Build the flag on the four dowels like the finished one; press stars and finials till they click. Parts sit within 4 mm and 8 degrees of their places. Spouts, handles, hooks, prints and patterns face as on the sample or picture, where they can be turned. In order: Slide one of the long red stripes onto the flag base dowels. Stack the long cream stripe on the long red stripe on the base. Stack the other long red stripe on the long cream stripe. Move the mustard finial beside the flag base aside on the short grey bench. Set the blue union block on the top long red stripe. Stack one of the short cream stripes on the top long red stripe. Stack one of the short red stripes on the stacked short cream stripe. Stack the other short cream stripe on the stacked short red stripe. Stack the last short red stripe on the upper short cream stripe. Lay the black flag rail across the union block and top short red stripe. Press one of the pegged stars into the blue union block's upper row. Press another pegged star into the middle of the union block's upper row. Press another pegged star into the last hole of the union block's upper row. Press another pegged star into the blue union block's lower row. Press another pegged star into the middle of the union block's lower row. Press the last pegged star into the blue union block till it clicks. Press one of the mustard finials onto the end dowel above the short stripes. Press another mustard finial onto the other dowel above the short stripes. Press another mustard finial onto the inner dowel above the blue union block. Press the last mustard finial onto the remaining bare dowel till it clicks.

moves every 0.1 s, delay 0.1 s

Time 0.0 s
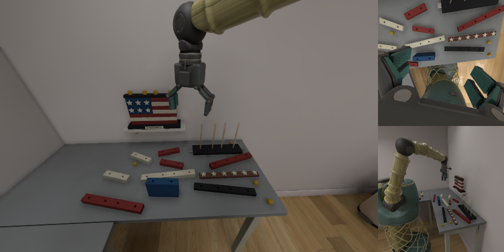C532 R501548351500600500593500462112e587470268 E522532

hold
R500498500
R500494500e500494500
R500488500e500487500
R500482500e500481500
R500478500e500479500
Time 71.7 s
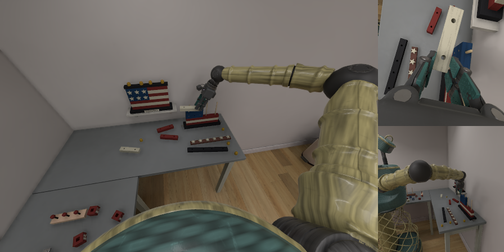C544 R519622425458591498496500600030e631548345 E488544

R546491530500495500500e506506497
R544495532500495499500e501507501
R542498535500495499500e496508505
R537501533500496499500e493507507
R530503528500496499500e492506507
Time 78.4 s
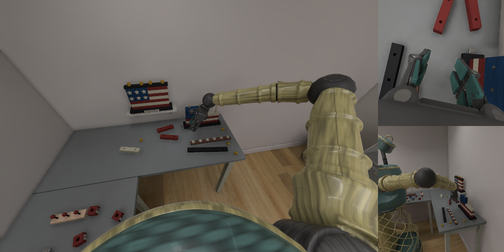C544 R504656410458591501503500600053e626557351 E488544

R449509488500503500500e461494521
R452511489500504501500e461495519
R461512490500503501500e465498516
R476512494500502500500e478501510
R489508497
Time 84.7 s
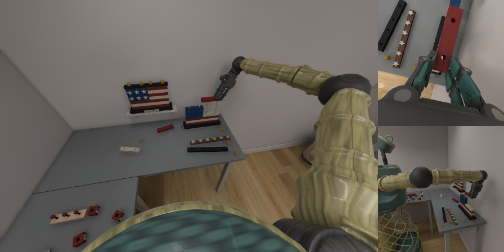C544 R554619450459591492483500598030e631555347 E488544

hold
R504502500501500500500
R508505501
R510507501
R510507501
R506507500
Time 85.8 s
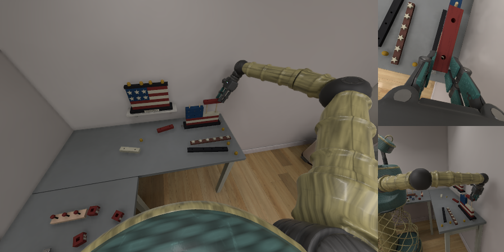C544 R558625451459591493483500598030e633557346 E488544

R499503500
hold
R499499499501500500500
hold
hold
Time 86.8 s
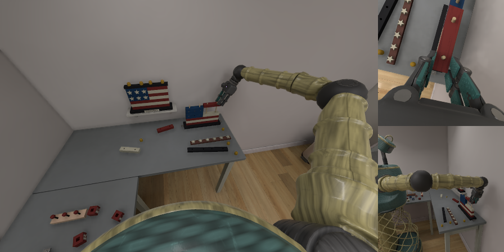C544 R558633451459591493482499598030e633561347 E488544

R499530500
R499519500
R499512500
hold
hold
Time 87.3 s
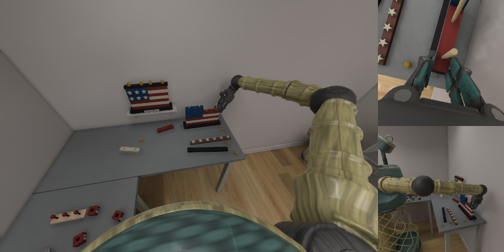C544 R558648451459591493482499598030e632566349 E488544

R499501499500500500523
hold
hold
R500499500
R501498500
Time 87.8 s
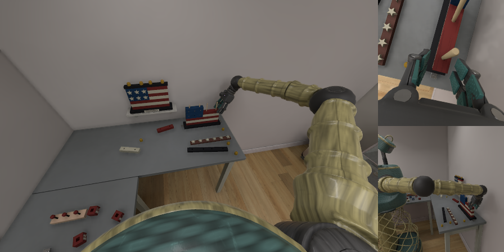C544 R558648451458591493482499598053e631567348 E488544

R505495501
R512490502
R522483502
R529479499
R525483489500501500500e519498485
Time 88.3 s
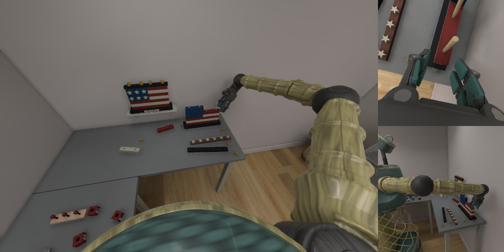C544 R562645452458591493482499598053e633565347 E488544

R513490478
R496498469500502500500
R479501464500502500500
R466504466500502499500
R457505470499502500500e502499498
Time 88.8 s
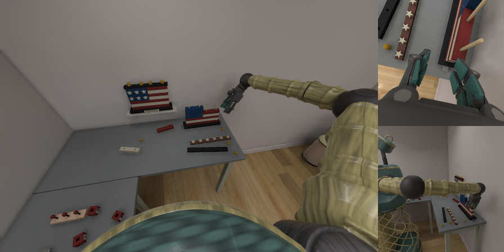C544 R567640440458591495485499599053e644563337 E488544

R452506475499502500500
R450507478499502500500
R450506480500502500500
R450506480500502501500e486496512
R450506480500502501500e485498513
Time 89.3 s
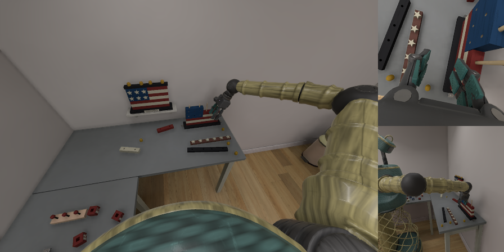C544 R542644426459591496489499599053e641560339 E488544

R451507480500502500500e482497515
R450506481500502500500e480496516
R449506480500503500500e477495517
R451506480e477494516
R451505480500502501500e474494517
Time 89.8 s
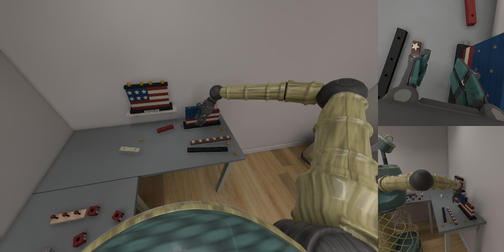C544 R515648416459591498494499600053e631558348 E488544

R451506480500502501500e471494518
R450506480500502500500e467493519
R450506481500502500500e466492518
R450506480500502500500e463493518
R451506480500502500500e462494517
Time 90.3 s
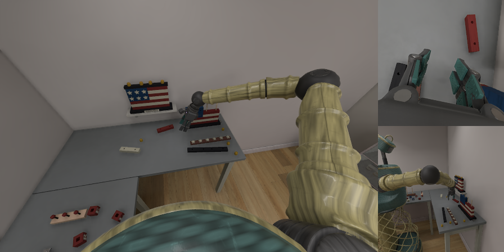C544 R488651405458591499497500600053e614554358 E488544

R451506481500502501500
R451506481500502501500
R450506480500503500500e455493514
R451506480e455494512
R451506481500502500500e452496511
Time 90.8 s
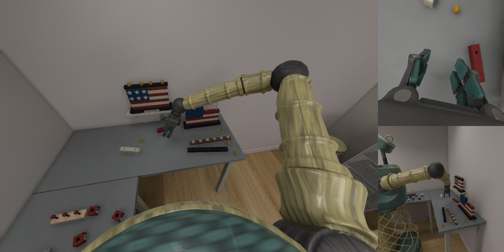C544 R461655394458591501502500600053e591550367 E488544

R451506481500502500500e451496509
R450507480500502501500e451496507
R450507479500502501500e450497505
R451507481501503500500e450500504
R453508482
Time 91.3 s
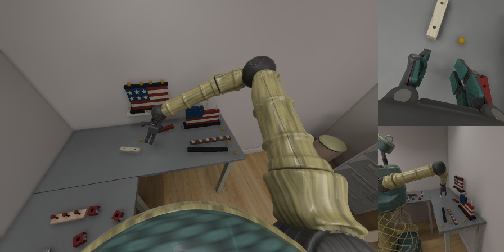C544 R437658385458591502505501600053e564548372 E488544

R457509483500502501500
R469510488500502501500
R482509492
R493505497
hold
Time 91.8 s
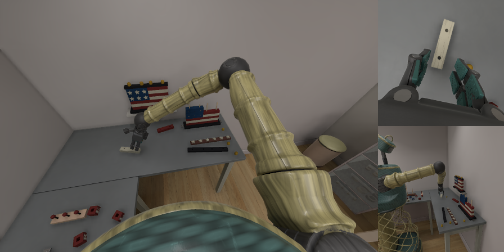C544 R415664376458591504509500600053e543549372 E488544

hold
hold
hold
hold
R501500500e503504501
hold
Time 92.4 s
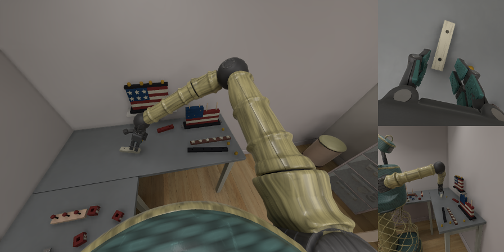C544 R414664376458591504509500600053e542550372 E488544

hold
hold
R500500500
R500503500
R500509499
R500515499
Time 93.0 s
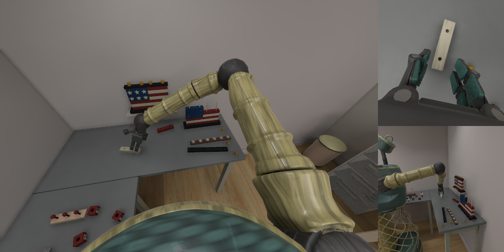C544 R414665376458590504509500600053e543551372 E488544

R500520499
R500521499
R500518499e497512502
R500511499
R500504500
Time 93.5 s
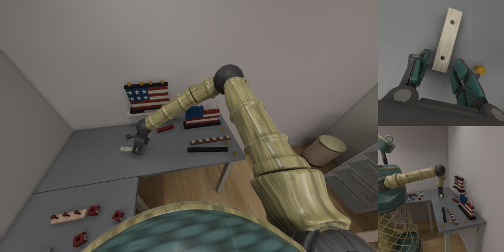C544 R415674375458591503509500600053e540556373 E488544

hold
hold
R500499500500500500460
R500500500500500500460
R500500500500500500460
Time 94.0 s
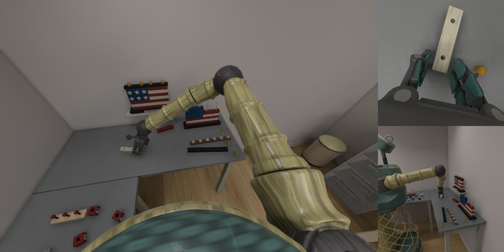C544 R415676375458591504509500600039e540557373 E488544

R500500500500500500470
R500499500
R500492500
R500483500
R506476503500499500500
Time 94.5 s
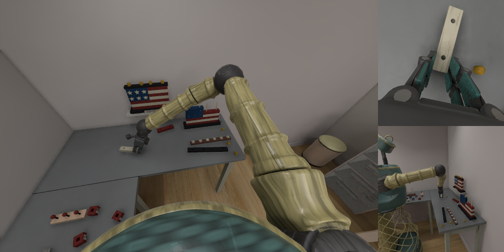C544 R415673375458590504509500600030e540556373 E488544

R514474507e521488499
R527475514500498500500e536492500
R538478520500498500500e546495500
R544479523499498500500e551497499
R544479523499497500500e550499497
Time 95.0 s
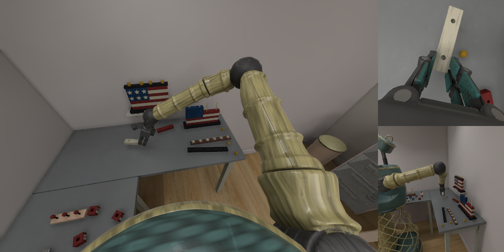C544 R428660383458591503506500600030e555549372 E488544

R544479524500497500500e551497494
R545478524500497500500e550498492
R544479524e547500491
R544479524500498500500e545502490
R544480524500497500500e543502489
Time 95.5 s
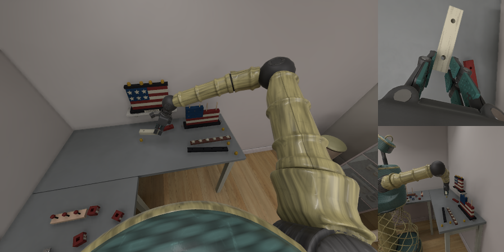C544 R452648396457590501502500600030e582548369 E488544

R545479524500497500500e540502488
R545479524500498499500e538503487
R544479523500498499500
R544478524500497500500
R544478524e531502486
